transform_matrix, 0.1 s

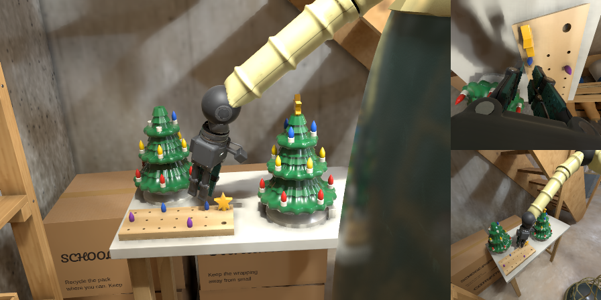R 788 -7 73, 26 18 -95, -58 81 -1, 20. Base. Camera -21 276 504, 85 -37 -36, -42 -91 -6
matrix: -0.770 -0.582 0.259 0.788 -0.555 0.813 0.177 -0.007 -0.314 -0.008 -0.949 0.073; gripper: 0.020
base: 0.000 0.000 0.000

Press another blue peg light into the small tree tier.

matrix: -0.771 -0.582 0.259 0.790 -0.555 0.813 0.177 -0.005 -0.314 -0.008 -0.949 0.064
